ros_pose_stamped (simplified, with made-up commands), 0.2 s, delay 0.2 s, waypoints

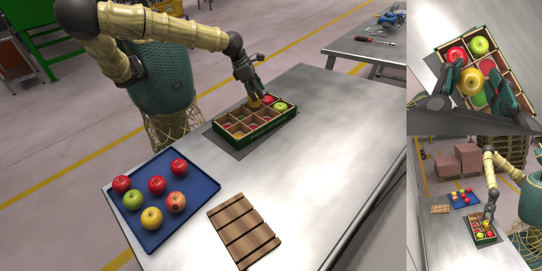R 629 177 123, 32 30 -90, 69 -72 0, 56. Camera 1171 -386 599, -67 33 -67, 55 82 -14
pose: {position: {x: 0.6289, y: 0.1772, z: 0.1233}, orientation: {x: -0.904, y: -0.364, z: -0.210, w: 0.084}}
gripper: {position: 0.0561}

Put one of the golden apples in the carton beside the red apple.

pose: {position: {x: 0.6292, y: 0.1766, z: 0.1062}, orientation: {x: -0.905, y: -0.359, z: -0.211, w: 0.083}}
gripper: {position: 0.0545}
